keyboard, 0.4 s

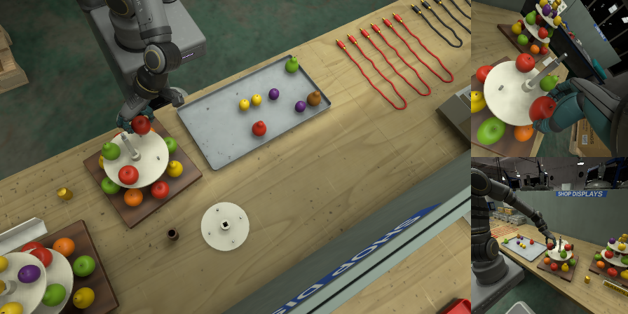R -208 737 391, 1 100 1, -86 1 -52, 43, tips 13 9 105, 18 65 106, 3 64 105. Base. Camera 909, 6 92 38, 100 -6 0

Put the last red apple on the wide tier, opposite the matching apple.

> a3 f2 s2 x14 thumb -1 0 -1
